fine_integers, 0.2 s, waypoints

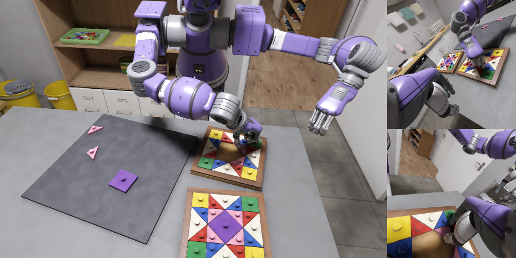R 444 194 48, -1 1 -100, -55 83 1, 13, tips 15 27 125, 15 67 126, 6 44 70, -10 40 65. L 446 404 150, 0 0 -100, -76 65 0, 25, tips 15 -27 124, 21 -67 125, 4 -67 125, -12 -67 122. Base. Camera 1040 86 638, -74 -8 -67, -11 99 1
44379,19433,4789,9069,-30055,-176,1347,1522,2723,12463,1524,6725,12583,645,4414,6985,-987,4043,6454,44569,40383,15036,-13117,28515,-44,2513,1499,-2679,12446,2097,-6688,12547,406,-6697,12524,-1243,-6708,12164,0,0,0

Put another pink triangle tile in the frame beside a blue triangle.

44296,17822,6163,8136,-30323,-177,1371,1536,2733,12465,1528,6705,12487,643,4416,7131,-987,4045,6595,44552,40368,15067,-13116,28513,-43,2465,1516,-2681,12450,2093,-6698,12464,409,-6646,12542,-1246,-6701,12167,3,6,-2
